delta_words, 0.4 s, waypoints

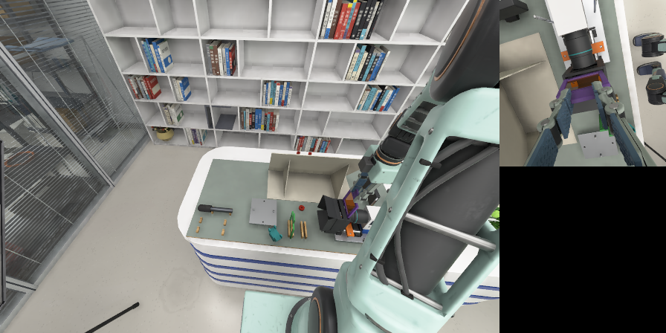R 368 522 384, 1 100 8, -10 8 -99, 31. Base. Camera 787, 0 72 70, 100 0 0

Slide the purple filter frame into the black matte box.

R up 4 away 1 tipaway 0 close 12 B500500500
